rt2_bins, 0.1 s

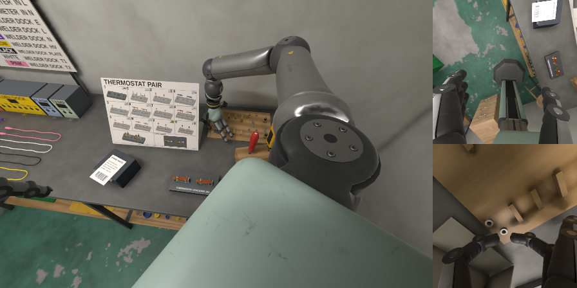R 478 -514 23, -5 12 -99, -100 1 5, 16, tips 0 -18 129, 23 100 132, 0 16 131, -23 103 129. L 398 102 402, 0 0 -100, 0 -100 0, 126, tips 0 76 145, 23 -74 147, 0 -74 147, -23 -74 147. Base. Head -52 52. Camera 101 -61 674, 38 -48 -79, -79 -62 0

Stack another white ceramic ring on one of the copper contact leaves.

0 128 128 125 128 128 128 223 128 128 128 128 128 128 128 128 128 128 128 128 128 128 128 128 128 128 0 128 128 128 128 128 128 128 128 128 128 128 128 128 128 128 128 128
